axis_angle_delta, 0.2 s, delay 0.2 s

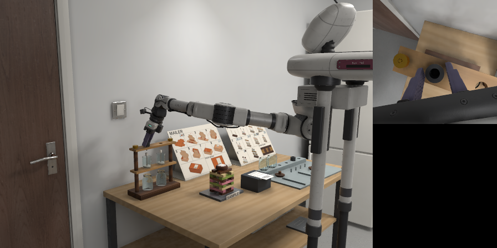R 905 332 1044, 35 20 -91, 49 -87 0, 40. Base. Camera -399 1370 1419, 69 -70 -17, -71 -70 -1

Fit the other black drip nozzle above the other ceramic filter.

position: 0.0 0.0 1.2; gripper: 4.3
base: 0.0 0.0 0.0
